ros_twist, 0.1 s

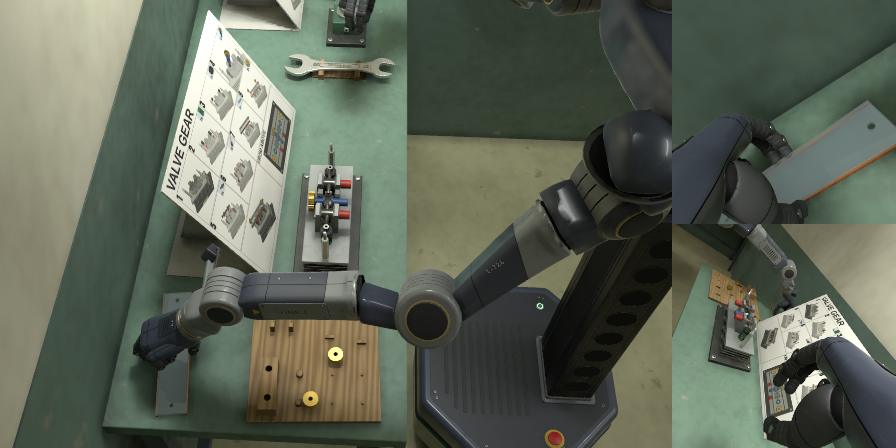R 431 -331 223, 12 27 -96, 37 88 29, 32, tips 15 24 124, 24 70 125, 6 70 125, -10 40 66, -21 39 59. L 727 277 15, 0 0 -100, -99 -11 0, 46, tips 15 -16 124, 24 -77 125, 6 -77 125, -10 -40 58, -21 -40 53. Base. Camera 417 814 1217, 3 -56 -83, -100 -5 0

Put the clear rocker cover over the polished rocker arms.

right_twist: {linear: {x: 0.000, y: 0.000, z: 0.000}, angular: {x: 0.00, y: 0.00, z: 0.00}}
right_gripper: {position: 0.032}
right_thumb: {thumb_x: 0.000, thumb_y: 0.000, thumb_z: 0.000}
right_index: {index_x: 0.000, index_y: 0.000, index_z: 0.000}
right_middle: {middle_x: 0.000, middle_y: 0.000, middle_z: 0.000}
right_ring: {ring_x: 0.000, ring_y: 0.000, ring_z: 0.000}
right_little: {little_x: 0.000, little_y: 0.000, little_z: 0.000}
left_twist: {linear: {x: 0.010, y: 0.001, z: 0.060}, angular: {x: 0.00, y: 0.00, z: 0.00}}
left_gripper: {position: 0.031}
left_thumb: {thumb_x: 0.000, thumb_y: 0.000, thumb_z: 0.000}
left_index: {index_x: 0.000, index_y: 0.000, index_z: 0.000}
left_middle: {middle_x: 0.000, middle_y: 0.000, middle_z: 0.000}
left_ring: {ring_x: 0.000, ring_y: 0.000, ring_z: 0.000}
left_little: {little_x: 0.000, little_y: 0.000, little_z: 0.000}
cmd_vel: {linear: {x: 0.000, y: 0.000}, angular: {z: 0.00}}
